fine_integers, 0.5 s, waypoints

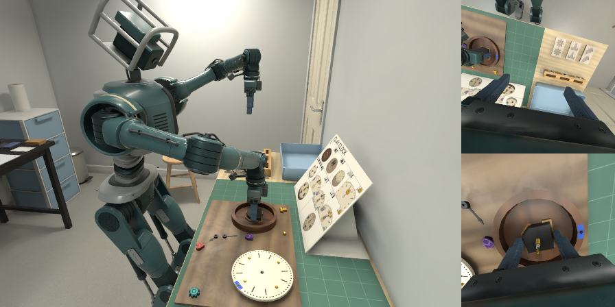R 460 -82 841, 0 0 -100, 3 100 0, 62. L 419 225 1158, 0 0 -100, 0 100 0, 110. Base. Camera 490 -903 1420, -13 91 -39, 99 14 -1
46049,-8203,84058,-419,-31388,47,6186,41943,22530,115805,13,-31367,66,11000,0,0,0

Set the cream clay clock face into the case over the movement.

46677,-12805,89578,-2988,-31201,95,7786,41958,22533,115827,12,-31368,66,11000,-9,-10,-1
